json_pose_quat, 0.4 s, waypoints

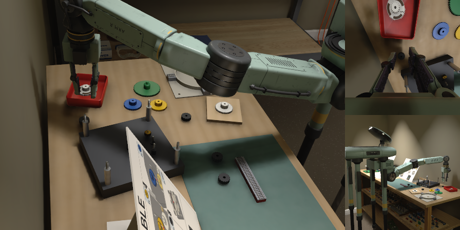R 845 -185 94, 0 0 -100, -98 22 0, 31. Base. Camera 880 680 703, -24 -74 -63, -96 25 7
{"arm": {"position": [0.845, -0.185, 0.094], "rotation": [0.001, 0.625, -0.781, 0.000], "gripper": 0.031}, "base": [0.000, 0.000, 0.000]}

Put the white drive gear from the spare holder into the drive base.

{"arm": {"position": [0.844, -0.186, 0.094]}, "base": [0.000, 0.019, 0.000]}
